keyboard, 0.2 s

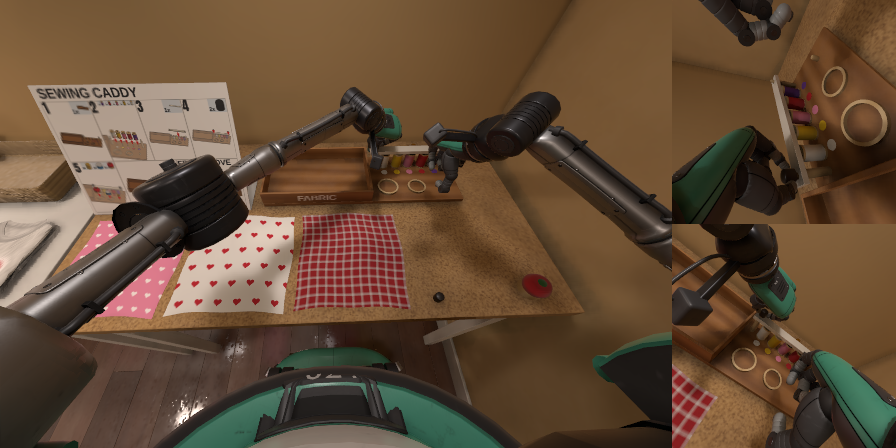R 226 363 378, 0 100 0, -3 0 100, 24, tips 16 19 106, 17 74 108, 6 43 74, -10 40 66, -21 39 60. L 119 397 552, -17 82 55, -96 0 -29, 6, tips 15 -32 124, 16 -62 125, 7 -45 65, -10 -43 57, -22 -41 52. Base. Camera 1294, 0 82 57, 100 0 0

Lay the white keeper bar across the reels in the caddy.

R> x1 L> a1 f4 x6
